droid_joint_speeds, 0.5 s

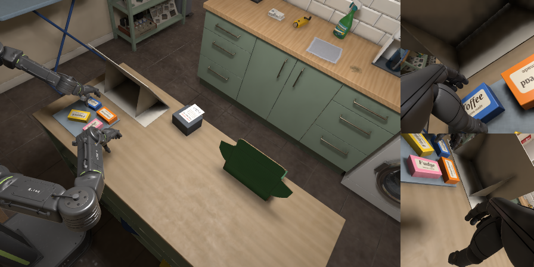R joints 118 71 -130 130 57 -47 36, 479 -261 967, 9 -14 -99, 85 53 0, 58, tips 13 4 105, 17 75 105, 4 75 105, -11 75 102, -23 77 91. L joints 93 22 -116 88 52 -60 94, 621 59 892, 0 0 -100, -99 -15 0, 72, tips 12 1 105, 18 -82 105, 3 -84 105, -11 -84 102, -24 -85 87. Torso joints 729. Base. Camera 168 -845 1918, 52 28 -81, 60 -79 12

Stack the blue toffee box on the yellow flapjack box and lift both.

[0.00, 0.00, 0.00, 0.00, 0.00, 0.00, 0.00, 0.27, 0.000, 0.000, 0.000, 0.000, 0.000, 0.000, 0.000, 0.000, 0.000, 0.000, 0.000, 0.000, 0.000, 0.000, 0.000, -0.05, -0.01, 0.00, -0.04, -0.04, 0.02, 0.01, 0.30, 0.000, -0.014, 0.000, 0.000, 0.015, 0.000, 0.000, 0.015, 0.000, 0.000, 0.015, 0.000, 0.000, 0.011, 0.004, 0.000, 0.000, 0.000, 0.000]
